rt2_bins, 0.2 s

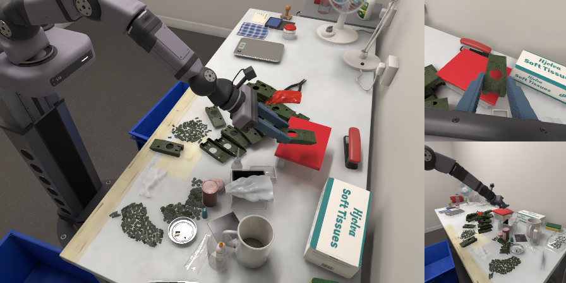R 819 84 917, 79 24 -56, 30 -95 1, 44. Camera 854 -539 1503, -26 64 -73, 93 38 0

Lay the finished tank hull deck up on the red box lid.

0 141 151 109 128 128 130 173
